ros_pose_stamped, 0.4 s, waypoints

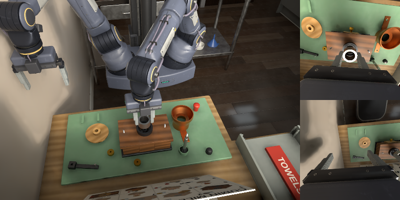R 412 -392 277, 0 0 -100, 0 100 0, 110. L 511 -96 146, 0 1 -100, 0 100 1, 43. Base. Camera 977 -151 758, -67 11 -74, 17 99 0
right_pose: {position: {x: 0.4123, y: -0.3925, z: 0.2766}, orientation: {x: 0.000, y: -1.000, z: -0.001, w: 0.001}}
right_gripper: {position: 0.1100}
left_pose: {position: {x: 0.5114, y: -0.0962, z: 0.1459}, orientation: {x: 0.001, y: -1.000, z: -0.003, w: 0.002}}
left_gripper: {position: 0.0431}
base: {forward: 0.0000, left: 0.0000, turn_left: 0.000}

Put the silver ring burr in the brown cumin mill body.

right_pose: {position: {x: 0.4125, y: -0.3926, z: 0.2764}, orientation: {x: 0.000, y: -1.000, z: -0.001, w: 0.001}}
left_pose: {position: {x: 0.5121, y: -0.0958, z: 0.1433}, orientation: {x: 0.001, y: -1.000, z: -0.003, w: 0.001}}
left_gripper: {position: 0.0331}
base: {forward: 0.0001, left: 0.0001, turn_left: 0.000}
